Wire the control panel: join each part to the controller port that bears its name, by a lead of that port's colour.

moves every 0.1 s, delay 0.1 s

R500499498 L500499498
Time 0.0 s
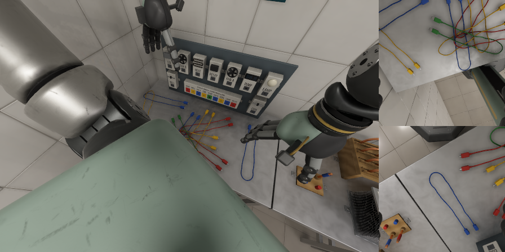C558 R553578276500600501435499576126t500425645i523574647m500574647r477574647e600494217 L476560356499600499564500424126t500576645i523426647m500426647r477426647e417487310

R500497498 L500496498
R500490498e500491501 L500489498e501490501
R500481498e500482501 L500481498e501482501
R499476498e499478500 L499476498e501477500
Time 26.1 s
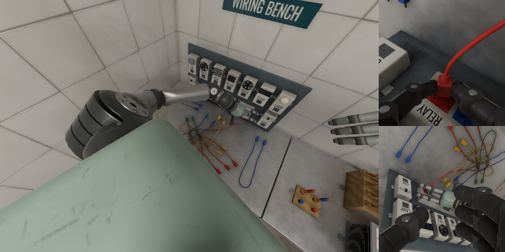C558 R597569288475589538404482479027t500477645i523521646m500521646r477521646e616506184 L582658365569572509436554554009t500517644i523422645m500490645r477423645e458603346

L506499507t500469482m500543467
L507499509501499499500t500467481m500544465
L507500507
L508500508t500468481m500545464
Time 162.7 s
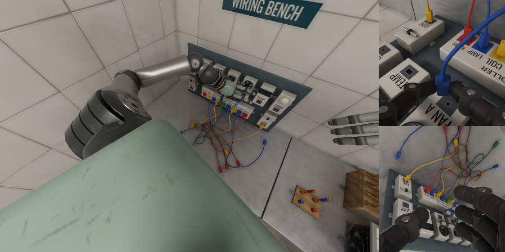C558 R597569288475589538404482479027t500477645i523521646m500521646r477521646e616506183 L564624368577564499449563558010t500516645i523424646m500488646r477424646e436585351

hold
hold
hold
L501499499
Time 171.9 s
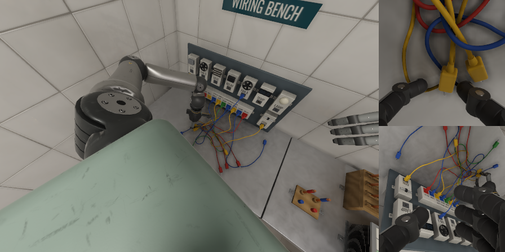C558 R597569288475589538404482479027t500477645i523521646m500521646r477521646e616507183 L505675363492600506472504404029t500525645i523397629m500477647r477397629e443575357

Lt500495500m500505500
Lt500495500m500505500
Lt500495500m500505500
Lt500495500m500505500
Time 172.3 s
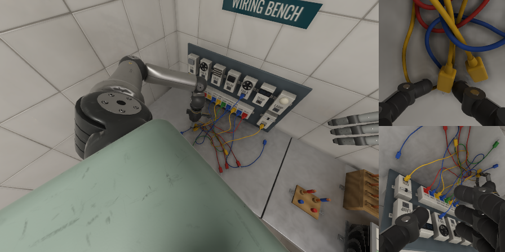C558 R597569288475589538404482479027t500477645i523521646m500521646r477521646e616507183 L505675363492600506472503404017t500519645i523397629m500484647r477397629e444575357

Lt500495500m500506500
Lt500494498i500501501m500510496
L499498499t500481491i500504504m500530484r500503503
L496496500t500469481i500506505m500544467r500506505
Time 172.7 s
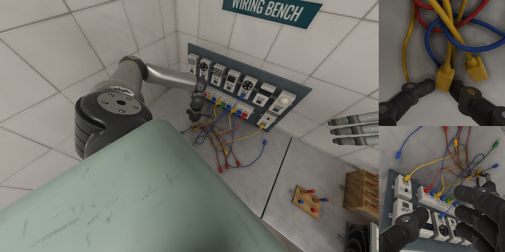C558 R597569288475589538404482479027t500477645i523521646m500521646r477521646e616507183 L505675363492600506472503404012t500516645i523398629m500486647r477397629e443575357

L492495501t500466478i500506505m500547462r500508506
L486492503t500466478i500508506m500547462r500507505
L480489505t500467479i500506504m500547463r500506505
L473487506r500507504
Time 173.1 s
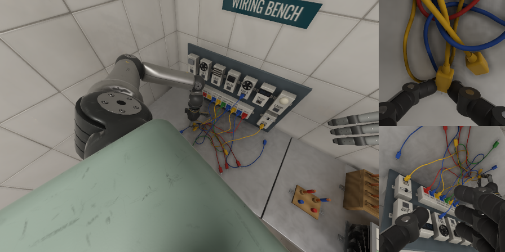C558 R597569288475589538404482479027t500477645i523521646m500521646r477521646e616507183 L501673364492600506472504404009t500514644i523407637m500487646r477405635e440573357

L470487507i500501500r500507504
L481491505r500504503
L494497501
L500499499
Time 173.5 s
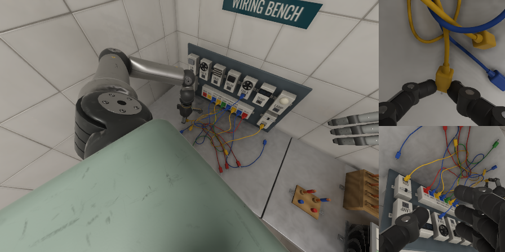C558 R597569288475589538404482479027t500477645i523521646m500521646r477521646e617507183 L492669367493600506472504404009t500514644i523415643m500487646r477414642e431567355

hold
hold
hold
hold
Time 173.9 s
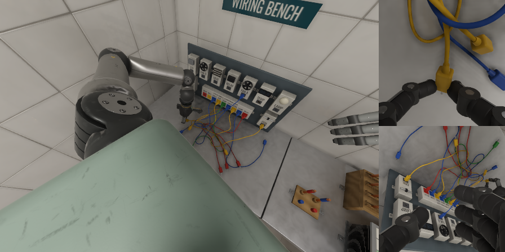C558 R597569288475589538404482479027t500477645i523521646m500521646r477521646e616507183 L491669367492600506472503404009t500514644i523416643m500487646r477411640e431567355

L499498498
hold
hold
hold
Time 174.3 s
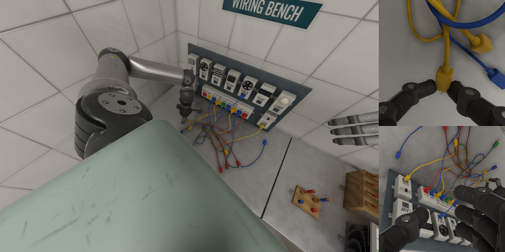C558 R597569288475589538404482479027t500477645i523521646m500521646r477521646e616507183 L491669367492600506472503404009t500514644i523416643m500487646r477411640e431567355

L497500501501503501500
L493500504501506502500
L488500507501510503500
L485499509502514504500
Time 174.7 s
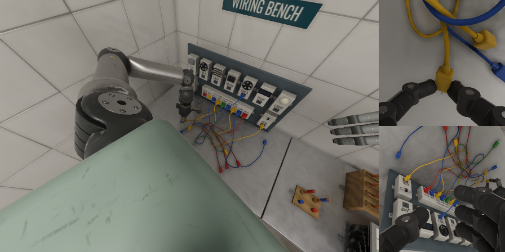C558 R597569288475589538404482479027t500477645i523521646m500521646r477521646e616507183 L488669369490599507464503407009t500514644i523416643m500487646r477411640e430566355

L483500511503516505500
L482500512503517505500
L483500513503517505500
L484500513504517505500
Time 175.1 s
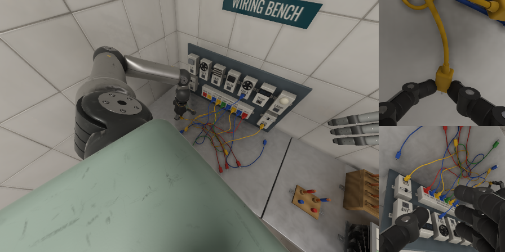C558 R597569288475589538404482479027t500477645i523521646m500521646r477521646e616507183 L481670375486598514441503419009t500514644i523416643m500487646r477411640e427565354

L488501514505516504500
L492501514505517504500
L494501515504517504500
L495502515505517504500
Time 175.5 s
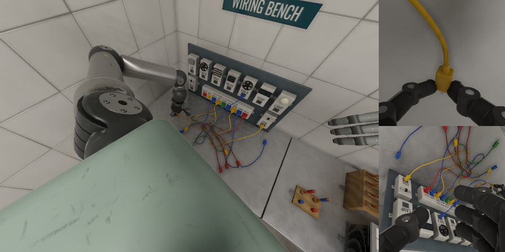C558 R597569288475589538404482479027t500477645i523521646m500521646r477521646e616507183 L477670381485596523424504435009t500514644i523416643m500487646r477411640e425564353

L495502515505516503500
L496502514505515503500
L495505512504511502500
L495510510502507501500
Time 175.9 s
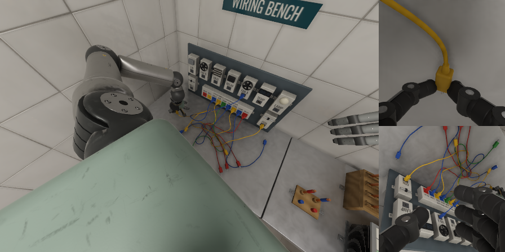C558 R597569288475589538404482479027t500477645i523521646m500521646r477521646e616507183 L476672388487594532411503454009t500514644i523416643m500487646r477411640e424563352

L496511508501504500500
L498510506t500475486i500496498m500539474
L499507502t500491496i500499499m500515494
Lt500501500i500500501m500500501
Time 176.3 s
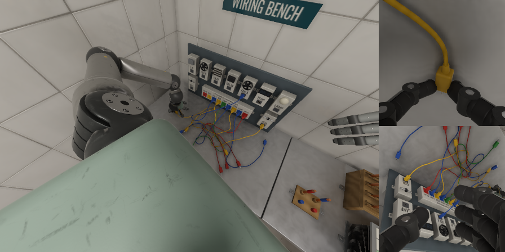C558 R597569288475589538404482479027t500477645i523521646m500521646r477521646e616507183 L474677391488593534409504458009t500514644i523415642m500487646r477411640e423564352

Li500501501m500499500
Li500503502
L500498499t500500499i500501501m500500499
L500496499t500503500i500497498m500497499r500498498
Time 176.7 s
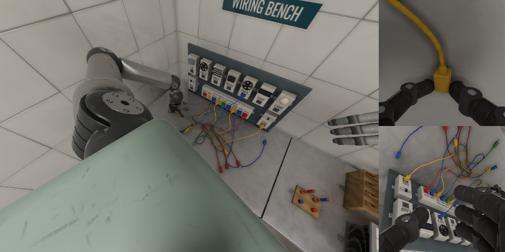C558 R597569288475589538404482479027t500477645i523521646m500521646r477521646e616507183 L474677391488593534409504458014t500516644i523416643m500485647r477411640e424565352

L500491498t500508500i500492494m500493499r500494496
L501485496501500501500t500509501i500487491m500492500
L503481490505499502500t500506500i500489493m500495500r500488491
L506481484509499504500t500502501i500485489m500499501r500491493
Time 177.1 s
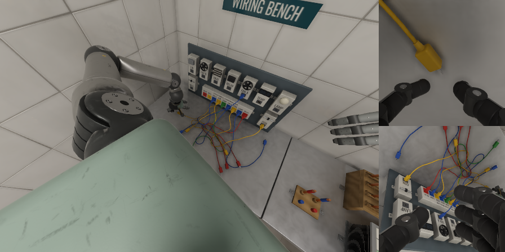C558 R597569288475589538404482479027t500477645i523521646m500521646r477521646e616507183 L475672390487592537409504458028t500523645i523409639m500478646r477407637e423563351

L507482485509500504500i500491492r500493494
L506487488507500503500i500492493
L502493493504500502500t500499500r500496496
Lr500496496
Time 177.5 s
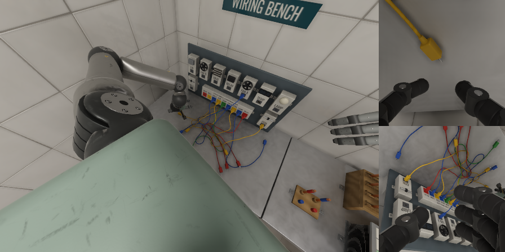C558 R597569288475589538404482479027t500477645i523521646m500521646r477521646e616507184 L477667385483587546409504459027t500524645i523400631m500478647r477402633e425565352

Lr500496496
R499499498
L500498498500499500500
L502495498500496500500
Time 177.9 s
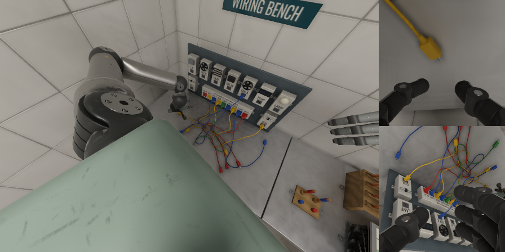C558 R597569288475589538404482479027t500477645i523521646m500521646r477521646e616507183 L477666385482587546409504458027t500523645i523398630m500479647r477403634e425565353

L505493498500493500500e514504506
L506494498501489500500r500496497e520507508
L507495498501487500500e525506509
L508498497499486500500e531497512
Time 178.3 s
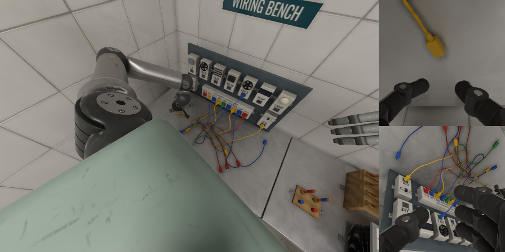C558 R597569288475589538404482479027t500477645i523521646m500521646r477521646e616506183 L479664385476587544416504445027t500523645i523398630m500479647r477402633e432567355

L508498497499486501500r500496496e536486515
L507498498500486501500e536485513
L507498499501486500500r500496497e533486510
L507500498500484500500e532490508
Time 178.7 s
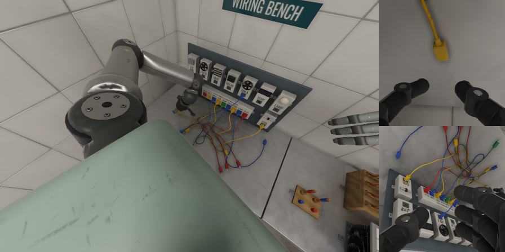C558 R597569288475589538404482479027t500477645i523521646m500521646r477521646e616506183 L481664384468587538428503431027t500523645i523398630m500479647r477401632e443562360

L508501498500482500500e534494506
L508504498500485501500r500499499e529499504
L507507498500489500500e525501502
L503506498500493500500e515502501
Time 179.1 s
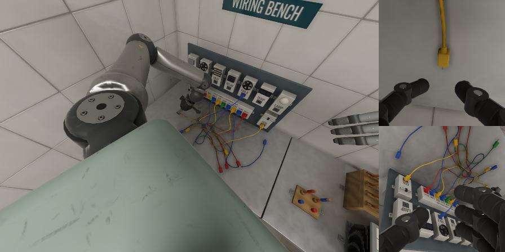C558 R597569288475589538404482479027t500477645i523521646m500521646r477521646e616506183 L485666384459586529447503415027t500523645i523398630m500479647r477397629e458559363

Le506499501
hold
hold
L498503501499501498500
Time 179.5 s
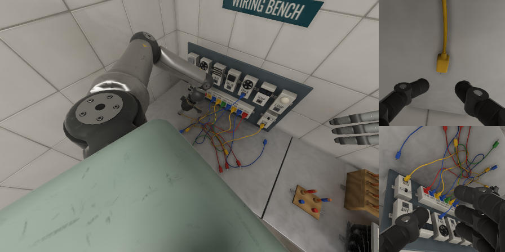C558 R597568288475589538404482479027t500477645i523521646m500521646r477521646e616506183 L485666384458586528450504414027t500523645i523398630m500479647r477398629e459558363

L496509503497502496500
L494515505497502494500
L494518505497501494500
L495517502498501496500
